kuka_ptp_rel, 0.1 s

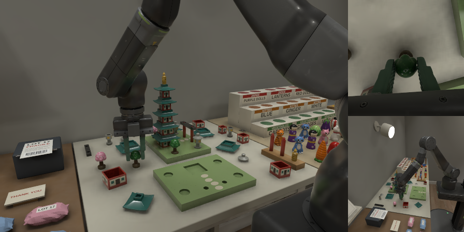R joints -32 53 83 0 44 47, 545 220 39, 0 0 -100, -26 -97 0, 32. Torso joints 474. Base. Camera -72 392 333, 86 -43 -26, -45 -89 -2

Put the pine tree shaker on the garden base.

PTP_REL {A1 0.00, A2 -0.48, A3 0.11, A4 0.00, A5 0.36, A6 0.00}
GRIP(26.5)
